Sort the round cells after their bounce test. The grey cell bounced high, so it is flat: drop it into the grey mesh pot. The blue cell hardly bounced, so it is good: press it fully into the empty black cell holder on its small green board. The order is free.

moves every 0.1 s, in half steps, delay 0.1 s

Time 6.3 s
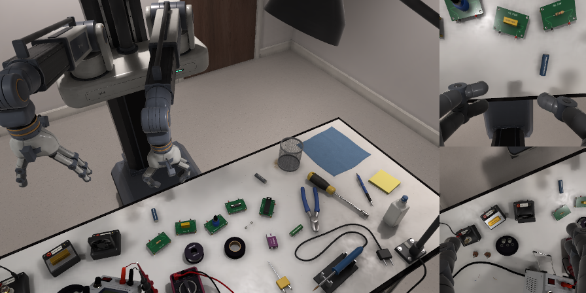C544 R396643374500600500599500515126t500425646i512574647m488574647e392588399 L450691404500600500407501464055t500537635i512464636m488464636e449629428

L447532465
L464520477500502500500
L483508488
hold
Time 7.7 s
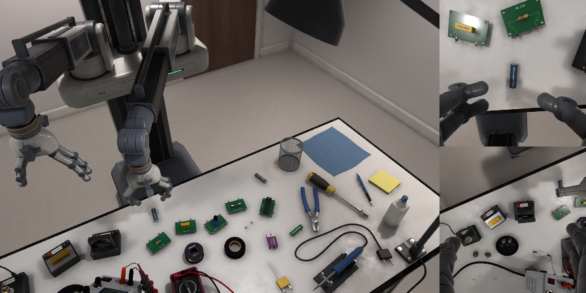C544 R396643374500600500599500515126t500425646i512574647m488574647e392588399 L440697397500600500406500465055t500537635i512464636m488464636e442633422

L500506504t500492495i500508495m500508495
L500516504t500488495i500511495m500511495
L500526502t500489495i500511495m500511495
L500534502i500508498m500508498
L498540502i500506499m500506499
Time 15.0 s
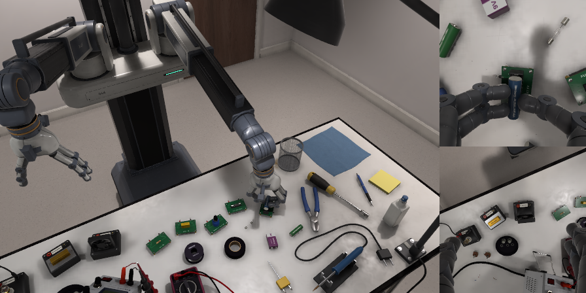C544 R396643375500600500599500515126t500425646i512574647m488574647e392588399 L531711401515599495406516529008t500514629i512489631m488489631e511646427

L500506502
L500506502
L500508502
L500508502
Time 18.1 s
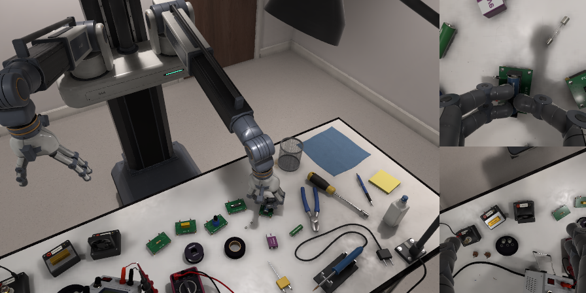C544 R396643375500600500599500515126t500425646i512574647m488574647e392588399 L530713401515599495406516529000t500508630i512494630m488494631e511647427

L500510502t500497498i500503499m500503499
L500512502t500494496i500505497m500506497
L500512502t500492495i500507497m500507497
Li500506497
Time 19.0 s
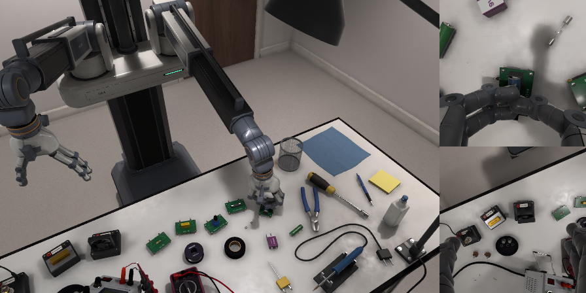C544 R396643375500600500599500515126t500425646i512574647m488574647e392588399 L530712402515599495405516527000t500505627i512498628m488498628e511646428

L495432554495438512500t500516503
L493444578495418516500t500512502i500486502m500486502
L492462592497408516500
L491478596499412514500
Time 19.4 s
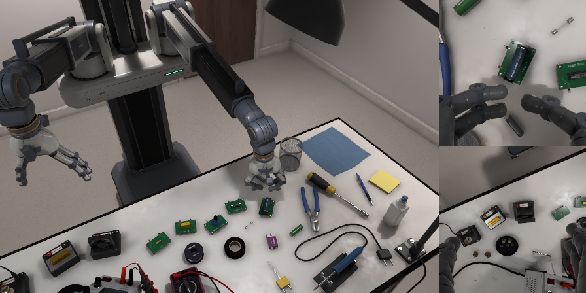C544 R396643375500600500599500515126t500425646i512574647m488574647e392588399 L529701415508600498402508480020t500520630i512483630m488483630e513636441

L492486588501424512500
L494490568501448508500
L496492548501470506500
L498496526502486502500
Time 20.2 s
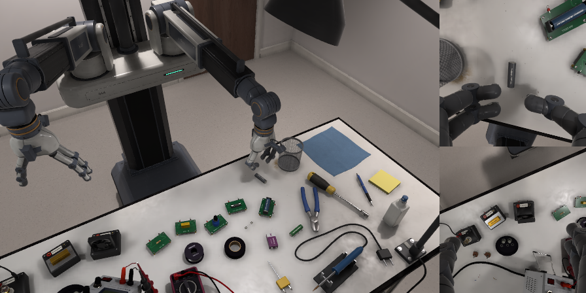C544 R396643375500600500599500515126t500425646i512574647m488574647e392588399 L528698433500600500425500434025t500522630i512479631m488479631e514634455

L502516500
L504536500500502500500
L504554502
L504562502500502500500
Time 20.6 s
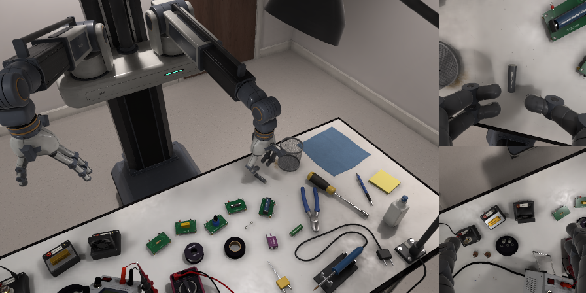C544 R396643375500600500599500515126t500425646i512574647m488574647e392588399 L528706433500600500425501434025t500522630i512479631m488479631e515640454

L502556502
L502548502
L500536502
L500524502
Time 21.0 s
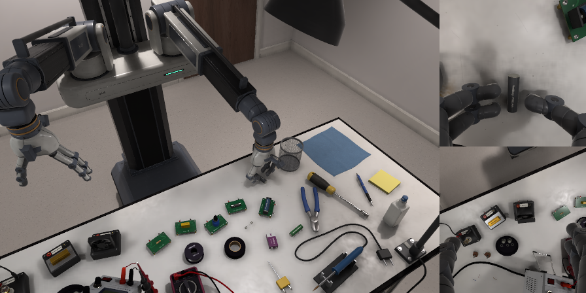C544 R396643375500600500599500515126t500425646i512574647m488574647e392588399 L529716433500600501424501435025t500522630i512479631m488479631e516648454

L498512502
hold
hold
hold
Lt500494500i500505500m500505500
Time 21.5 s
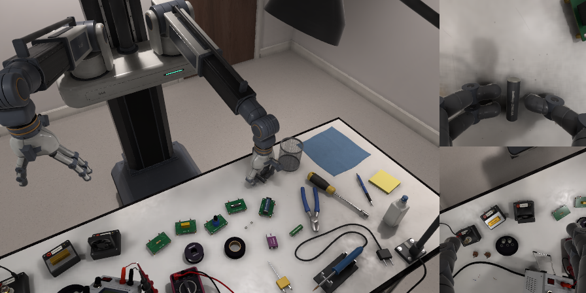C544 R396643375500600500599500515126t500425646i512574647m488574647e392588399 L528719433500600501424501435025t500522630i512479631m488479631e515651454

L500496500
Li500505500m500505500
L500496502t500497500i500505500m500505500
Lt500498500i500505500m500505500
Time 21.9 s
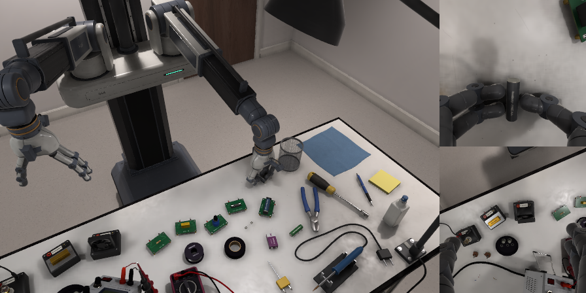C544 R396643375500600500599500515126t500425646i512574647m488574647e392588399 L529719433500600501424501435014t500516630i512485631m488485631e516651454

Lt500497500i500505500m500505500
Lt500497500i500505500m500505500
Lt500500499i500501499m500501499
Lt500496496i500503497m500503497
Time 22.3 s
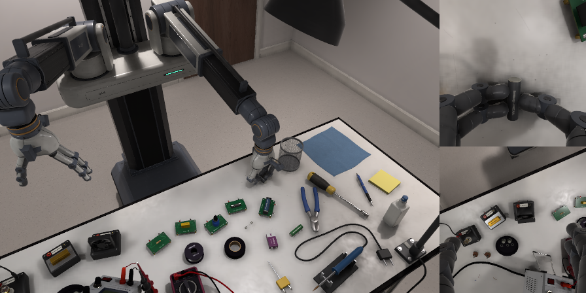C544 R396643375500600500599500515126t500425646i512574647m488574647e392588399 L529718433500600501424501435009t500515630i512488631m488488631e516651454

Lt500493494i500506496m500506496
Lt500492494
Lt500492496i500507497m500507497
hold
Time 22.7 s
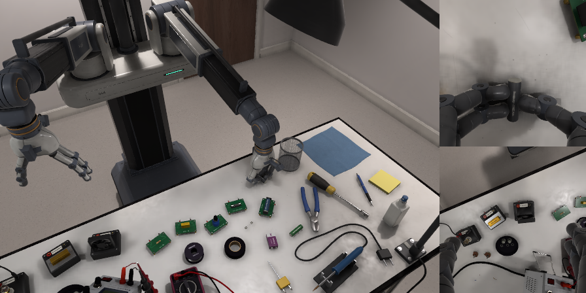C544 R396643375500600500599500515126t500425646i512574647m488574647e392588399 L529719433500600501424501435008t500514628i512489630m488489630e516651454

hold
L500486502
L502472502
L504454504
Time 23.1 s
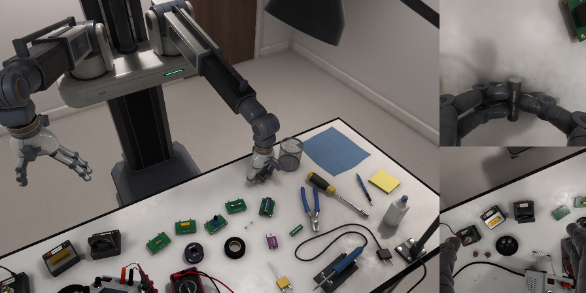C544 R396643375500600500599500515126t500425646i512574647m488574647e392588399 L529716433500600501424501435007t500514629i512489630m488489630e516649454

L507440507
L515426513
L526420520
L541424530
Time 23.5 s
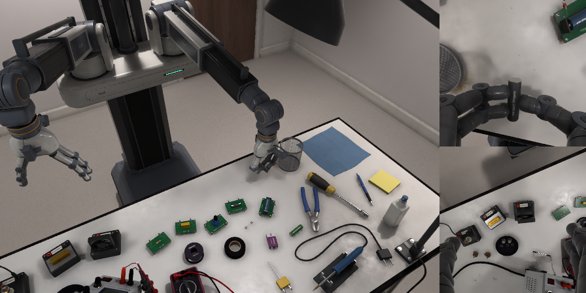C544 R396643375500600500599500515126t500425646i512574647m488574647e392588399 L531704435500600500424501435007t500514629i512489630m488489630e517640455

L556436541
L568452548
L574468551
L570482549
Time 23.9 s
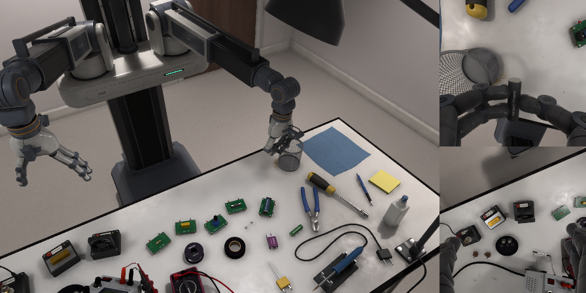C544 R396643375500600500599500515126t500425646i512574647m488574647e392588399 L546691445500600500424500435007t500514629i512489630m488489630e530628464

L560494544
L541508530
L523518516
L507512507
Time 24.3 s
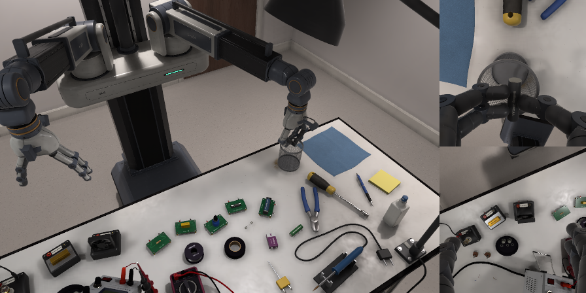C544 R396643375500600500599500515126t500425646i512574647m488574647e392588399 L555692451500600500424500435007t500514629i512489630m488489630e537628469

L502502504
hold
hold
L502500500t500494497i500505497m500505497
L504502498t500498499i500502499m500502499
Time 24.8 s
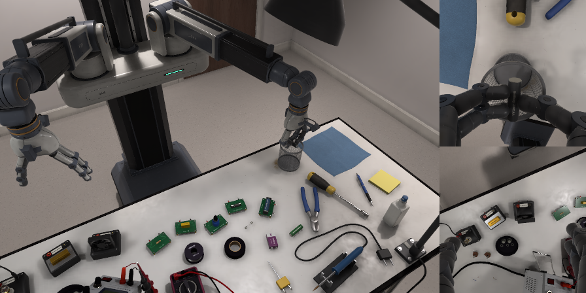C544 R396643375500600500599500515126t500425646i512574647m488574647e392588399 L556694451500600500424501435007t500514629i512489630m488489630e538630469

Lt500501500i500499500m500499500
L502500502t500502500i500498500m500498500
L500500502t500503500i500496500m500496500
L500496502t500504500i500496500m500496500
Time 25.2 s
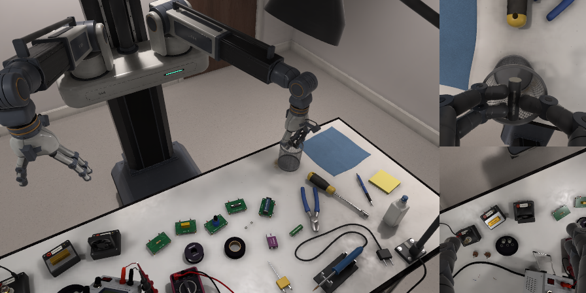C544 R396643375500600500599500515126t500425646i512574647m488574647e392588399 L557694451500600501424501435011t500516629i512488630m488488630e539631469

L498480502t500506500i500493500m500493500
L498462502i500494500m500494500
L498440502
L500428502
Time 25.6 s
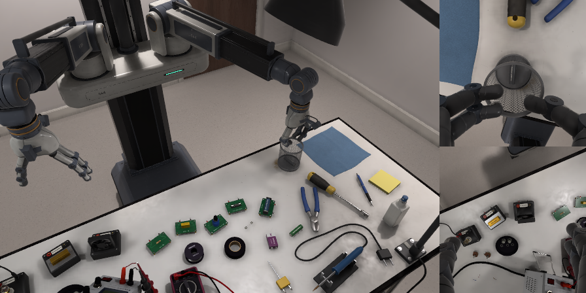C544 R396643375500600500599500515126t500425646i512574647m488574647e392588399 L557689451500600500424501435023t500521629i512481630m488481630e539628469

L500434502
L500450502
L498472500
hold
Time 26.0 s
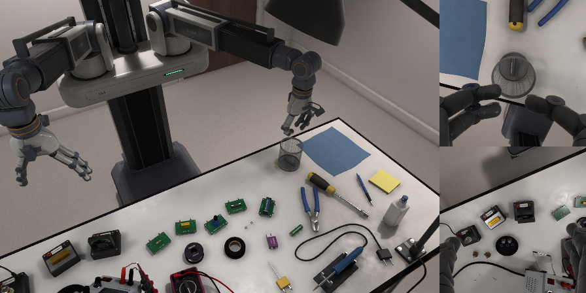C544 R396643375500600500599500515126t500425646i512574647m488574647e392588399 L557677451500600500424501435025t500522629i512480630m488480630e539616469

L500498502
hold
hold
hold
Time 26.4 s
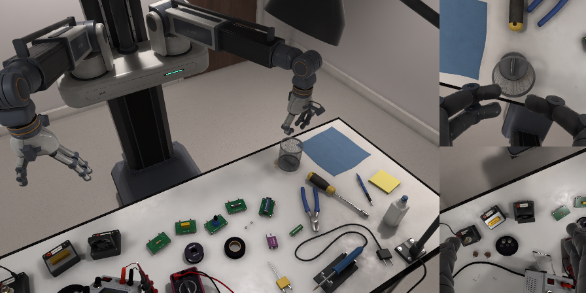C544 R396643375500600500599500515126t500425646i512574647m488574647e392588399 L557677451500600500424501435025t500522629i512480630m488480630e539616469

hold
hold
hold
hold
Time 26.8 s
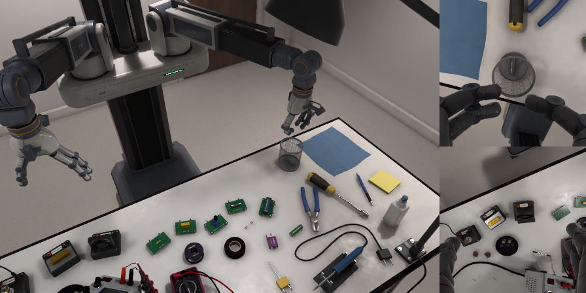C544 R396643375500600500599500515126t500425646i512574647m488574647e392588399 L557677451500600501424501435025t500522629i512480630m488480630e539616469

hold
hold
hold
hold
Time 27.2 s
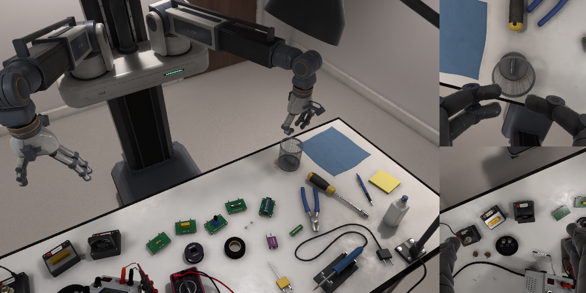C544 R396643375500600500599500515126t500425646i512574647m488574647e392588399 L557677451500600501424501435025t500522629i512480630m488480630e539616469

done
